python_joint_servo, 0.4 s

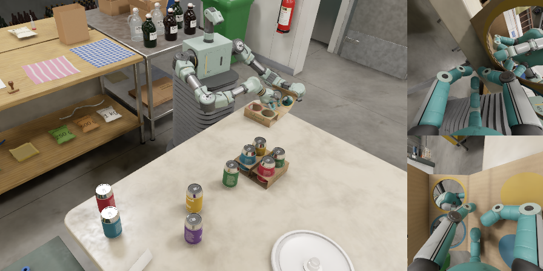R joints 77 13 -74 99 -135 69 1, 537 153 930, 31 67 -67, -28 -60 -74, 14, tips 0 -6 150, 16 10 108, -16 10 108. L joints 31 40 -18 87 -88 86 -93, 528 183 881, 18 -96 -20, 4 -20 98, 12, tips 0 14 147, 12 -7 147, -12 -7 147. Torso joints 274. Base. Camera 1589 -1230 2012, -61 48 -63, 59 81 5
right.servo_j([1.342, 0.228, -1.287, 1.726, -2.359, 1.207, 0.015])
right.gripper.move(0.014)
right.move_thumb(0.000, -0.006, 0.150)
right.move_index(0.016, 0.010, 0.108)
right.move_middle(-0.016, 0.010, 0.108)
left.servo_j([0.545, 0.701, -0.309, 1.524, -1.538, 1.500, -1.617])
left.gripper.move(0.012)
left.move_thumb(0.000, 0.014, 0.147)
left.move_index(0.012, -0.007, 0.147)
left.move_middle(-0.012, -0.007, 0.147)
torso.move(0.274)
base.move(0.000, 0.000, 0.000)

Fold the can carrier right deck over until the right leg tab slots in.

right.servo_j([1.443, 0.276, -1.249, 1.785, -2.295, 1.300, 0.031])
right.gripper.move(0.010)
right.move_thumb(0.000, 0.000, 0.147)
right.move_index(0.017, 0.010, 0.108)
left.servo_j([0.517, 0.701, -0.294, 1.561, -1.544, 1.465, -1.583])
left.gripper.move(0.022)
left.move_thumb(0.000, 0.019, 0.147)
left.move_index(0.017, -0.010, 0.147)
left.move_middle(-0.017, -0.009, 0.147)
